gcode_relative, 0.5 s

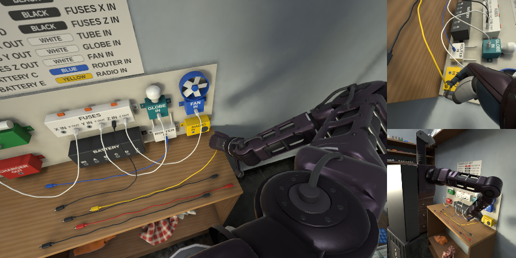R 370 -371 922, 37 -53 -77, 82 57 0, 1, tips 13 30 104, 14 49 105, 5 38 53, -9 36 47, -18 35 43. Base. Head -37 50. Camera 111 -50 1499, 51 -38 -77, -60 -80 0

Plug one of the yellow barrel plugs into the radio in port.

G91 G1 X-5.5 Y54.2 Z-18.9 A-3.0 B2.8 C11.9 S0.0
